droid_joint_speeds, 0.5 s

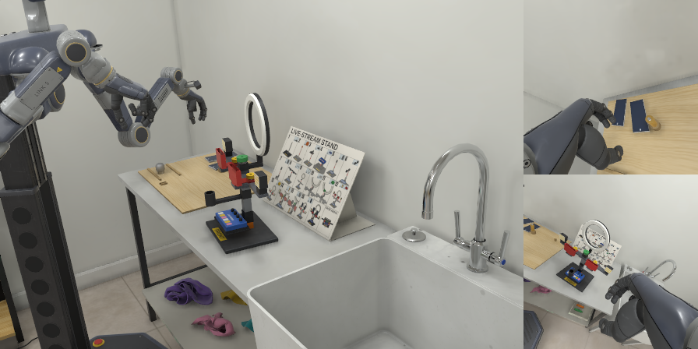R joints 94 82 -51 110 109 -93 -1, 348 -330 494, -7 16 -98, 91 42 0, 35, tips 15 22 124, 23 71 126, 7 72 126, -10 41 66, -21 39 60. L joints 37 28 17 94 -11 -85 1, 386 578 253, -2 0 -100, -52 -86 1, 40, tips 15 -19 124, 24 -75 125, 7 -74 125, -10 -40 66, -21 -39 59. Torso joints 742. Base. Camera 678 -1635 828, -2 93 -36, 100 -1 -8

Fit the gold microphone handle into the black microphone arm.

[0.00, 0.00, 0.00, 0.00, 0.00, 0.00, 0.00, 0.64, 0.000, 0.000, 0.000, 0.000, 0.000, 0.000, 0.000, 0.000, 0.000, 0.000, 0.000, 0.000, 0.000, 0.000, 0.000, -0.02, 0.00, -0.02, -0.72, 0.07, 0.70, 0.02, 0.58, 0.000, 0.000, 0.000, 0.000, 0.000, 0.000, 0.000, 0.000, 0.000, 0.000, 0.000, 0.000, 0.000, 0.000, 0.000, 0.000, 0.000, 0.000, 0.000]
